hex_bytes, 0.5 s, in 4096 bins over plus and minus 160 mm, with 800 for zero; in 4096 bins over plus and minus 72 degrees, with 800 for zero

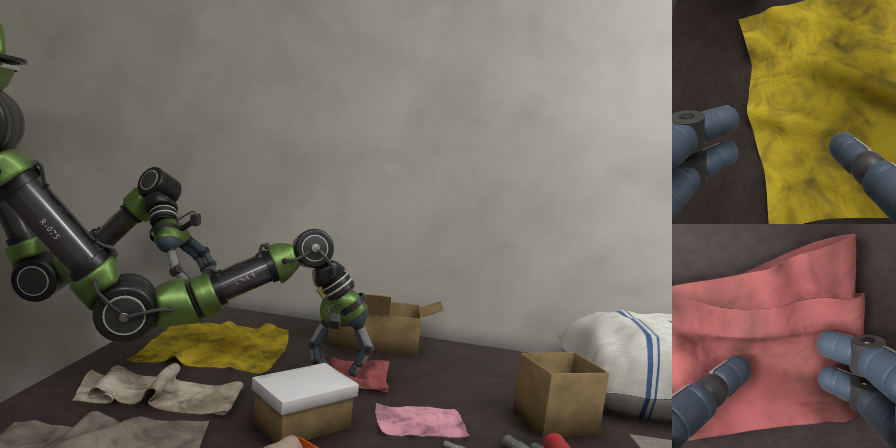R 41 425 1024, -1 100 1, -99 -1 14, 39, tips 0 -29 145, 12 28 147, -12 28 146. L -276 323 1214, 62 79 -2, -24 17 -96, 54, tips 0 36 146, 12 -35 147, -12 -35 147. Camera 444, 1 14 99, 100 -8 0

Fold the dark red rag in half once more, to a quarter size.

801800800800800800CD380086D7FD8007947FC8007A980380080080080080080090E800800800800800800800800800
